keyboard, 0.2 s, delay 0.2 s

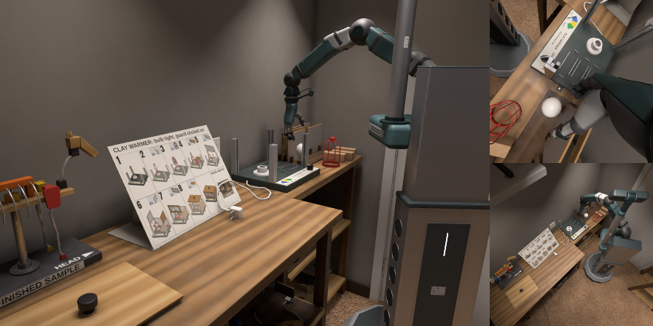R 246 303 1654, 43 80 42, -57 60 -56, 79, tips 15 0 125, 21 94 125, 4 94 125. Base. Camera 471, 0 27 96, 100 0 0

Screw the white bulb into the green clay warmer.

> d5 f29 s1 x1
